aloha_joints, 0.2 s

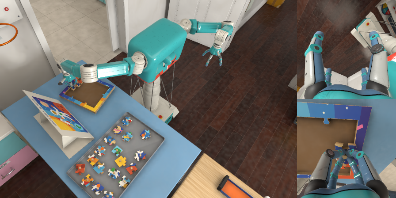R joints 91 122 115 88 -110 -66 24, -310 -571 61, -1 0 -100, -88 47 0, 7, tips 0 -12 123, 8 0 123, 0 8 123, -13 0 123. L joints 81 59 -43 122 -75 110 -7, 368 205 211, 0 0 -100, 0 -100 0, 126, tips 0 73 123, 73 0 123, 0 -73 123, -73 0 123. Torso joints 326. Base. Camera 696 -984 1277, -34 47 -82, 76 64 5
[1.415, 1.026, -0.749, 2.126, -1.303, 1.928, -0.123, 1.00, 0.000, 0.073, 0.123, 0.073, 0.000, 0.123, 0.000, -0.073, 0.123, -0.073, 0.000, 0.123, 1.589, 2.130, 2.004, 1.539, -1.920, -1.150, 0.414, 0.05, 0.000, -0.012, 0.123, 0.008, 0.000, 0.123, 0.000, 0.008, 0.123, -0.013, 0.000, 0.123, 0.326, 0.000, 0.000, 0.000]

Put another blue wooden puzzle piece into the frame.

[1.415, 1.026, -0.749, 2.126, -1.303, 1.928, -0.123, 1.00, 0.000, 0.073, 0.123, 0.073, 0.000, 0.123, 0.000, -0.073, 0.123, -0.073, 0.000, 0.123, 1.607, 2.139, 2.009, 1.537, -1.920, -1.127, 0.414, 0.00, 0.000, -0.005, 0.120, 0.001, 0.001, 0.119, 0.003, 0.001, 0.119, -0.002, 0.002, 0.118, 0.326, 0.000, 0.000, 0.000]
